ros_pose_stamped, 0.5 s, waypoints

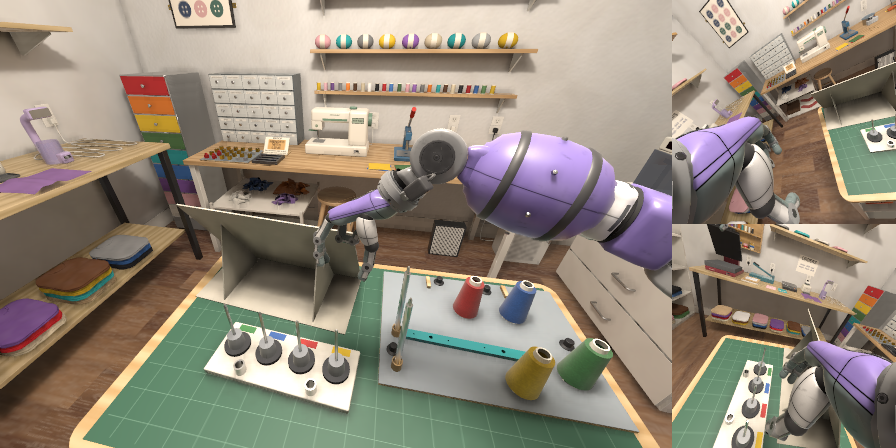R 502 -94 264, -21 19 -96, 65 76 1, 59, tips 15 10 125, 24 84 125, 6 84 125, -10 40 66. L 401 418 441, 0 0 -100, -100 0 0, 40, tips 15 -9 116, 15 -84 116, 7 -43 74, -10 -40 66. Base. Camera 172 -17 560, 83 -16 -54, -19 -98 0
right_pose: {position: {x: 0.5022, y: -0.0939, z: 0.2635}, orientation: {x: -0.345, y: -0.928, z: -0.053, w: 0.133}}
right_gripper: {position: 0.0589}
right_thumb: {thumb_x: 0.0149, thumb_y: 0.0097, thumb_z: 0.1246}
right_index: {index_x: 0.0236, index_y: 0.0836, index_z: 0.1254}
right_middle: {middle_x: 0.0063, middle_y: 0.0835, middle_z: 0.1251}
right_ring: {ring_x: -0.0098, ring_y: 0.0402, ring_z: 0.0655}
left_pose: {position: {x: 0.4013, y: 0.4179, z: 0.4409}, orientation: {x: 0.708, y: -0.707, z: 0.002, w: 0.002}}
left_gripper: {position: 0.0396}
left_thumb: {thumb_x: 0.0149, thumb_y: -0.0094, thumb_z: 0.1156}
left_index: {index_x: 0.0150, index_y: -0.0845, index_z: 0.1162}
left_middle: {middle_x: 0.0066, middle_y: -0.0434, middle_z: 0.0742}
left_ring: {ring_x: -0.0103, ring_y: -0.0400, ring_z: 0.0659}
base: {forward: 0.0000, left: 0.0000, turn_left: 0.000}

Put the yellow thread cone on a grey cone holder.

right_pose: {position: {x: 0.4477, y: -0.2850, z: 0.2353}, orientation: {x: -0.344, y: -0.933, z: -0.036, w: 0.097}}
right_gripper: {position: 0.0600}
right_thumb: {thumb_x: 0.0149, thumb_y: 0.0088, thumb_z: 0.1246}
right_index: {index_x: 0.0236, index_y: 0.0842, index_z: 0.1254}
right_middle: {middle_x: 0.0063, middle_y: 0.0843, middle_z: 0.1251}
right_ring: {ring_x: -0.0098, ring_y: 0.0402, ring_z: 0.0665}
left_pose: {position: {x: 0.4013, y: 0.4178, z: 0.4413}, orientation: {x: 0.708, y: -0.707, z: 0.001, w: 0.001}}
left_gripper: {position: 0.0393}
left_thumb: {thumb_x: 0.0152, thumb_y: -0.0092, thumb_z: 0.1150}
left_index: {index_x: 0.0150, index_y: -0.0846, index_z: 0.1163}
left_middle: {middle_x: 0.0066, middle_y: -0.0434, middle_z: 0.0743}
left_ring: {ring_x: -0.0103, ring_y: -0.0399, ring_z: 0.0654}
